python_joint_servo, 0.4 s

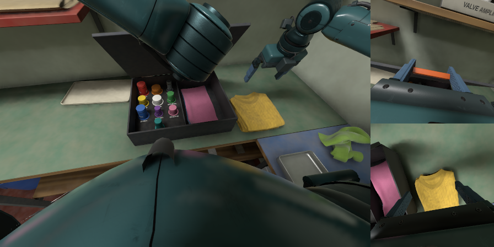R joints 89 70 -81 108 82 -86 -142, 477 -351 157, 27 -1 -96, -2 -100 0, 110. L joints 140 -1 -113 117 -126 88 -54, 464 -40 348, 98 3 -17, 3 -100 0, 80. Torso joints 364. Base. Head -8 55. Camera 102 -10 459, 57 -8 -82, -14 -99 0
right.servo_j([1.546, 1.226, -1.412, 1.880, 1.432, -1.494, -2.470])
right.gripper.move(0.110)
left.servo_j([2.441, -0.019, -1.975, 2.048, -2.198, 1.534, -0.940])
left.gripper.move(0.080)
torso.move(0.364)
base.move(0.000, 0.000, 0.000)
head.move(-0.141, 0.959)

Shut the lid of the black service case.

right.servo_j([1.547, 1.227, -1.411, 1.882, 1.432, -1.495, -2.469])
left.servo_j([2.420, -0.026, -1.902, 2.112, -2.076, 1.563, -0.917])
left.gripper.move(0.077)
head.move(-0.143, 0.957)
